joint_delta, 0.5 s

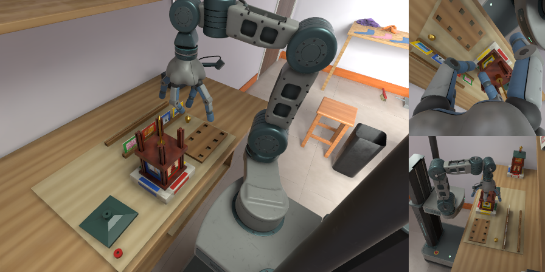R joints 61 -78 -11 104 -10 87 -66, 393 -51 251, -1 1 -100, -6 100 1, 16, tips 0 -18 158, 94 0 156, 0 18 158, -94 0 156. Torso joints 576. Base. Camera 31 381 655, 40 -61 -68, -80 -60 8

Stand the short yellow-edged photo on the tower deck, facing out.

R548574655463597381545499t500500500i521500488m500500500r479500488 B500500500
